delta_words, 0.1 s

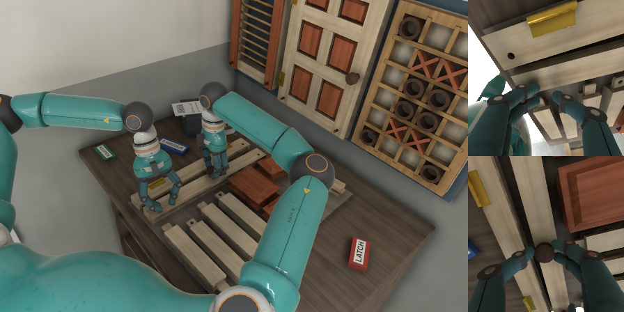R -19 675 734, 1 100 0, 52 -1 -85, 27, tips 0 -26 145, 12 16 147, -12 19 146. L -137 684 610, 23 95 -23, 91 -11 41, 18, tips 0 18 146, 12 -17 146, -12 -17 147. Base. Camera 742, 4 65 76, 100 -6 0

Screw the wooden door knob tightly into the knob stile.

R away 1 close 20t500520493i500486495m500485495 L down 4 away 1 tipaway 0 open 1t500500500i500498501m500500500 B500500500
